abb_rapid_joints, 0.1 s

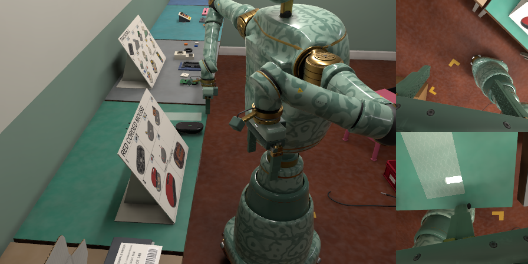R joints -11 96 -46 132 54 -37 -91, 198 -361 14, 7 19 -98, -33 -92 -20, 0. L joints 94 90 -69 118 151 -136 82, 339 443 326, 0 0 -100, 0 -100 0, 110. Torso joints 356. Base. Camera 724 1137 903, -26 -81 -53, -95 31 -1
T_ROB_R: MoveAbsJ [-10.8,96.0,-45.9,132.0,53.6,-37.0,-91.1], vmax, fine, tool0;
T_ROB_R: g_MoveTo 0.0;
T_ROB_L: MoveAbsJ [94.3,89.8,-68.5,118.4,151.1,-136.5,81.5], vmax, fine, tool0;
T_ROB_L: g_MoveTo 110.0;
Set_torso [355.7];
Set_base [0.0,0.0,0.0];

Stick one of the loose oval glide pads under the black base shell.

T_ROB_R: MoveAbsJ [-10.9,97.4,-48.2,131.0,49.7,-34.4,-86.9], vmax, fine, tool0;
T_ROB_L: MoveAbsJ [94.4,89.6,-68.4,118.6,151.4,-136.8,82.1], vmax, fine, tool0;
